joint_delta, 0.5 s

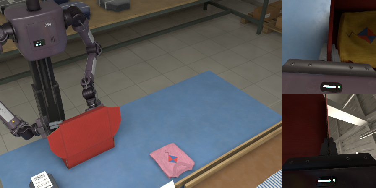R joints 39 39 -105 66 72 34 -31, 521 -113 276, 56 77 32, -50 -1 87, 3. L joints -11 25 -38 97 18 -45 30, 429 148 63, 57 0 -82, 0 -100 0, 9. Torso joints 930. Base. Camera 1748 -429 1350, -67 45 -60, 56 83 -1

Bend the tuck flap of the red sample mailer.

R386351741261541737512501 L501500499500502499499497 B500500500
